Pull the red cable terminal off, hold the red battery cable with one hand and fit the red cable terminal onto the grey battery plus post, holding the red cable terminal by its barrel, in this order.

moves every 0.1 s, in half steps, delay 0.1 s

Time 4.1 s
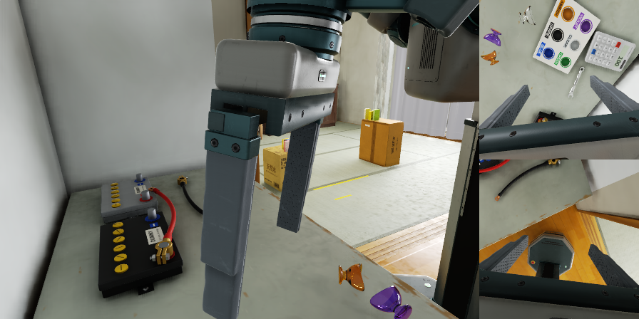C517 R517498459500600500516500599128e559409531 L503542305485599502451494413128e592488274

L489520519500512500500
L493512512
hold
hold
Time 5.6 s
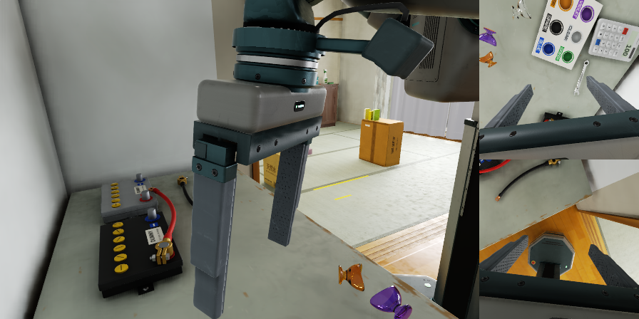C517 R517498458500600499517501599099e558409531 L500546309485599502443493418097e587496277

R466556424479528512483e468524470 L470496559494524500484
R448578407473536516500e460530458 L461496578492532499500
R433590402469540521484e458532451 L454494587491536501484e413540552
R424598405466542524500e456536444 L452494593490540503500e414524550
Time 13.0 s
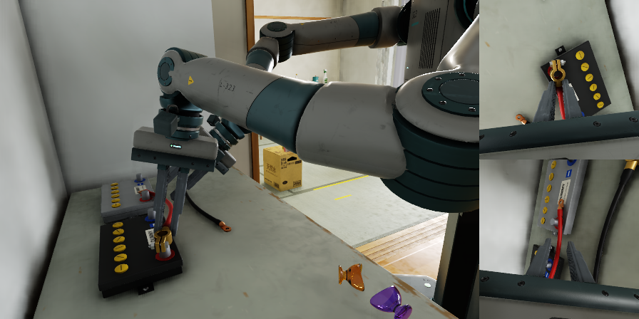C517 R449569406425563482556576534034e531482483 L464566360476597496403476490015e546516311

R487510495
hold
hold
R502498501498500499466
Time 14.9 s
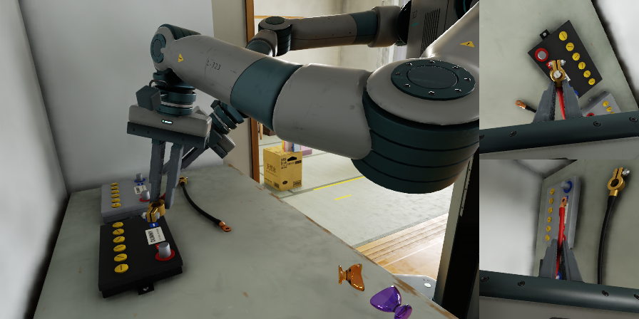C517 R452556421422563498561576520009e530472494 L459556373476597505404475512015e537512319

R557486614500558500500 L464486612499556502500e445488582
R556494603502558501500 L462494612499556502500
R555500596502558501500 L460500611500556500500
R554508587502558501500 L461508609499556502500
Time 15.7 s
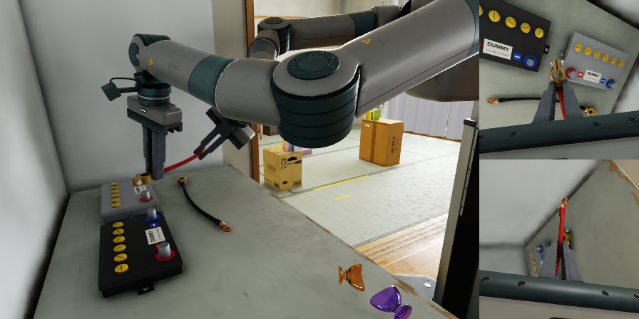C517 R468557451436563544561576480009e530477495 L446557409484597518429476566015e522508347

R520544526502526501500 L481544546499526504500
R514538516500516500500 L491538526
R507528509 L495528513
L499516504499502502500
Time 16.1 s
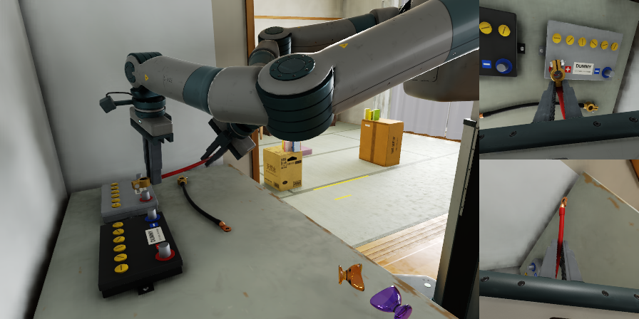C517 R471565455443563553558577471009e530483492 L443564416486597520439476576015e521510354

hold
hold
R502498501
hold
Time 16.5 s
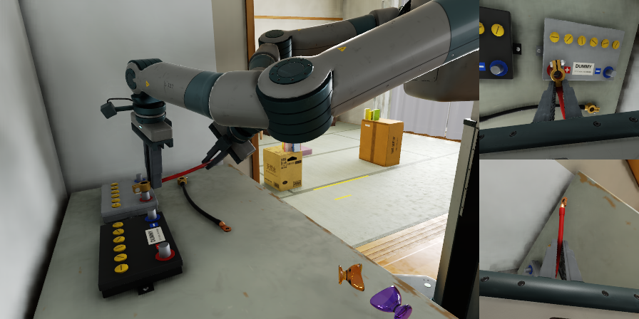C517 R471566455444563554557576471009e530484491 L442565417486597520440476576015e521510354

hold
R504490501 L501506498
R504482501 L501514498500496500500
R502476501 L497520501500482500500
R500474500 L495520502499470502500
R498476499 L500520500499486502500
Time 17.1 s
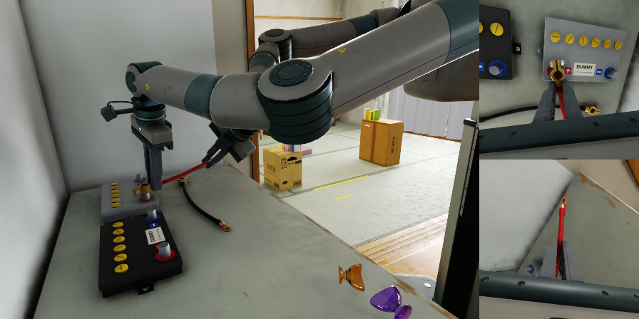C517 R471564455444563554557576471009e530482492 L442568417485597519437476574015e521512355

R499478497 L506518496499514502500
R499482497 L508518490500542500500
R499486497 L509518488500552500500
L505512493500522500500
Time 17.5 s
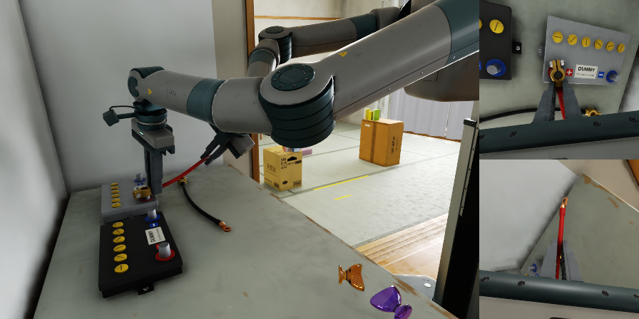C517 R470562454444563554558576471009e530481491 L442570417487597521443475578015e522512354

L500514500497484501500
R502492505 L495516507497452501500
L495518507497444501500
L499518502500476500500
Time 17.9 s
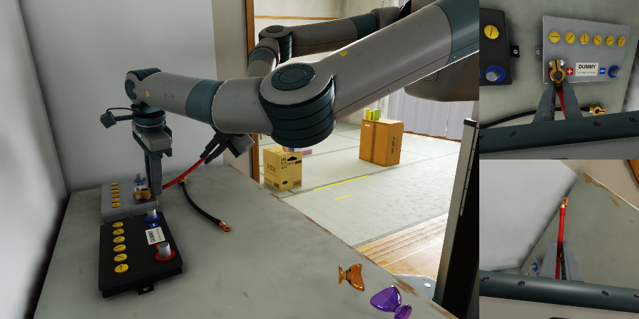C517 R470561454444563554558576471009e530481491 L442570417486597520441475577015e522512355

R501494503 L506518496500514500500
L510516491500546500500
L510514489498552499500
L506512494498522499500
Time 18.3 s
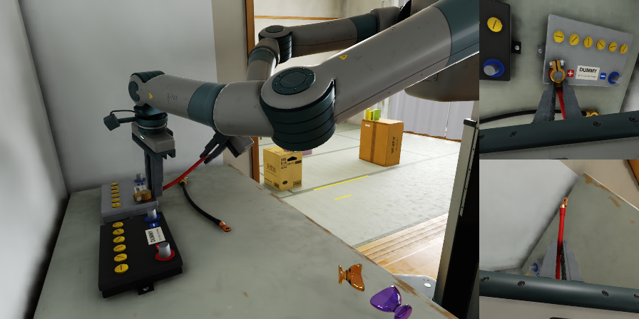C517 R470561454444563554558576471009e530481491 L442572417486597521442474578015e522513354

R504496506 L503510499496488499500
R505508508 L500508500497476501500
R509526512 L502504501
R509546512 L503500499
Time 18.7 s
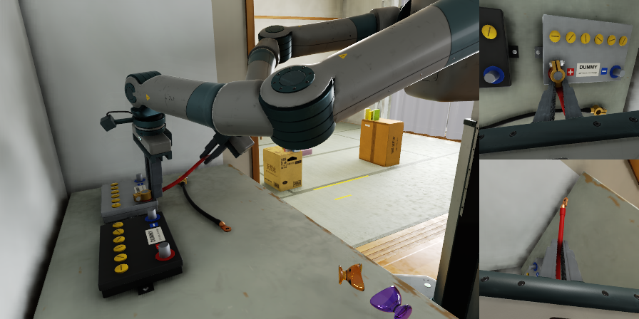C517 R470562454444563554558576471009e530482491 L442572417486597521442475577015e522513355

R509560512 L503496499
R507556509 L503494499
R505544504
R506526502 L503492499
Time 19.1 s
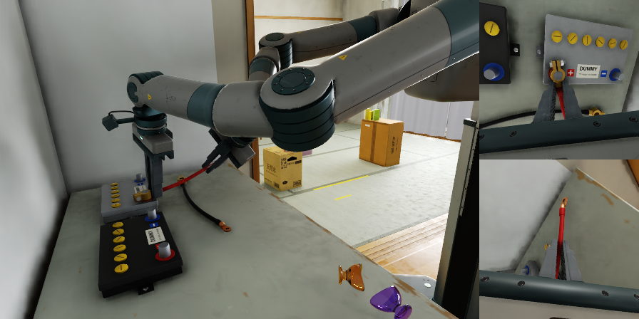C517 R471571455444563554557576471009e531488490 L442572417486597520440475576014e522513355

hold
hold
hold
hold
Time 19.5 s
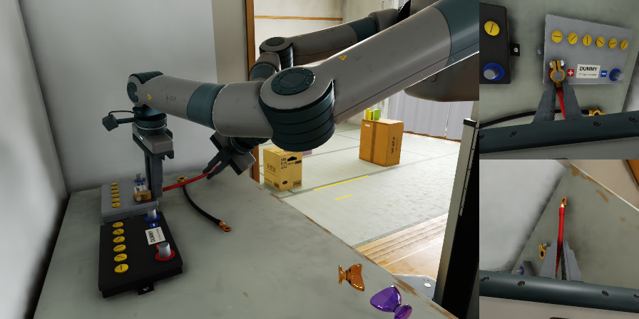C517 R471574455444563554557576471009e531489490 L442572417486597520440475576014e522513355

R504496501
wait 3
R503498503500500500517 L503496499500500500515
L502498501
hold
R503496499 L503500503
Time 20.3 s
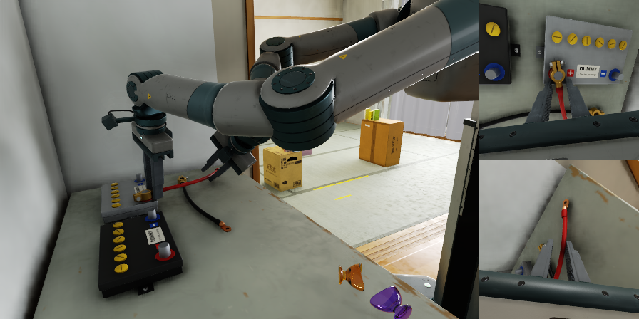C517 R471574455444563554557576471026e531489490 L442571416485597521440475576029e522513355

R506490494500498500500 L504488499
R517478489 L506472496
R533456480 L507442488
R547436476 L505414481
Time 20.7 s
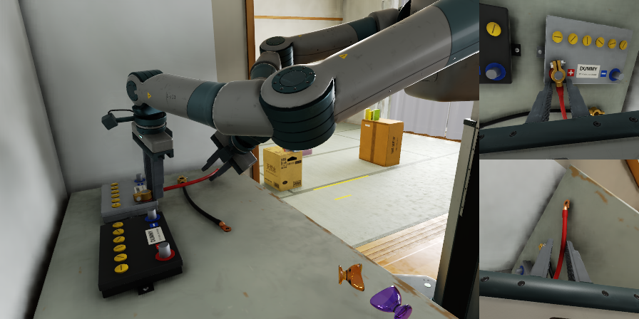C517 R472572454443563553558576471026e531487490 L442569416486597520440475576029e522512353

R552416485 L499396474
R550410497 L491392471
R539420510 L486410474
R526438516 L486430480
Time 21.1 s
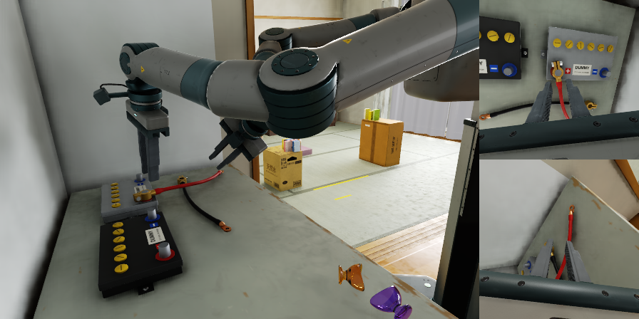C517 R480560452443563553558577471026e530479492 L442554412485597521440475576029e520504350

R514462514 L490460486
hold
R503492503
L502496501
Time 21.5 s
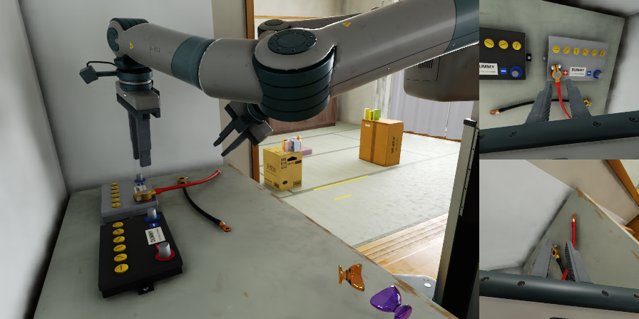C517 R482554453443563553558576471026e530475494 L440547409486597521440475576029e519501350

hold
hold
hold
hold
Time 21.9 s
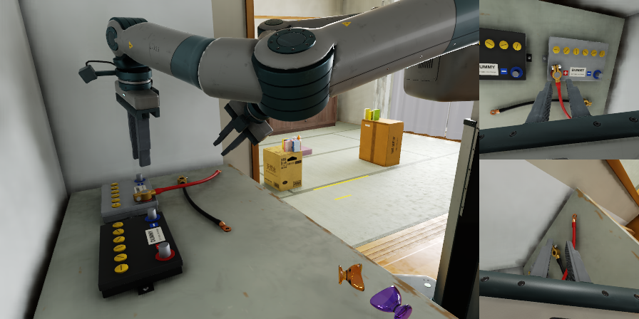C517 R482554454443563553558576471026e530475494 L440547409486597521440475576029e519501350

hold
hold
hold
hold
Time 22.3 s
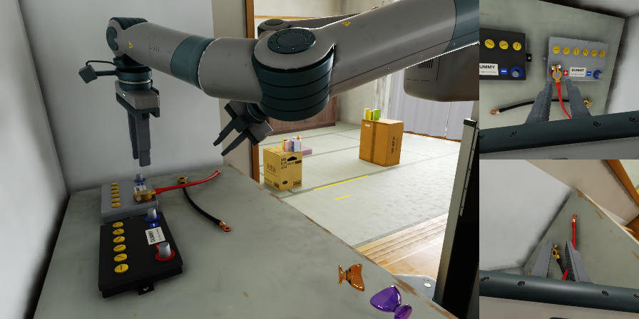C517 R482554453443563553558576471026e530475494 L440547409486597521440475576029e519501350

done
